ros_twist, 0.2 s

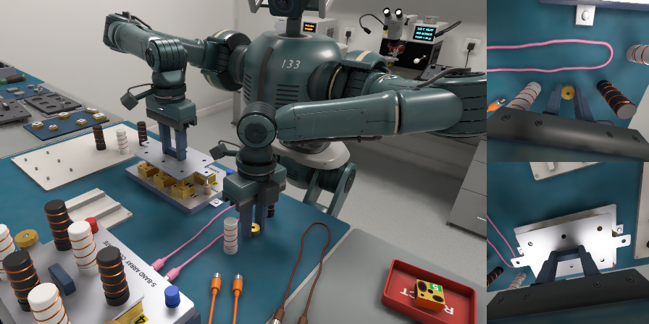R 416 -36 82, 0 0 -100, 0 -100 0, 39. L 430 207 14, 0 0 -100, -99 17 0, 23. Base. Camera 823 506 430, -67 -56 -49, -65 76 3

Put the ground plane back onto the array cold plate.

right_twist: {linear: {x: 0.001, y: 0.001, z: -0.021}, angular: {x: 0.00, y: 0.00, z: 0.00}}
right_gripper: {position: 0.029}
left_twist: {linear: {x: 0.000, y: 0.000, z: 0.000}, angular: {x: 0.00, y: 0.00, z: 0.00}}
left_gripper: {position: 0.000}
cmd_vel: {linear: {x: 0.000, y: 0.000}, angular: {z: 0.00}}
